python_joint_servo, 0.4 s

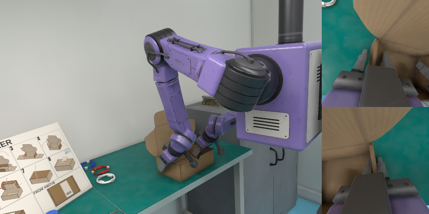R joints 46 39 96 112 -141 -95 110, 490 -119 28, 63 -10 -77, -5 -99 9, 16. L joints 116 -6 19 115 4 49 -21, 497 87 46, 66 -15 -74, -4 -99 16, 46. Torso joints 764. Base. Camera -207 752 504, 71 -67 -21, -70 -71 -9
right.servo_j([0.801, 0.687, 1.677, 1.952, -2.460, -1.655, 1.916])
right.gripper.move(0.016)
left.servo_j([2.030, -0.098, 0.330, 2.002, 0.071, 0.851, -0.365])
left.gripper.move(0.046)
torso.move(0.764)
base.move(0.000, 0.000, 0.000)

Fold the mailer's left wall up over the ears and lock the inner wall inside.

right.servo_j([0.793, 0.670, 1.659, 1.916, -2.496, -1.650, 1.925])
right.gripper.move(0.012)
left.servo_j([1.968, -0.007, 0.429, 1.966, 0.259, 0.930, -0.751])
left.gripper.move(0.041)
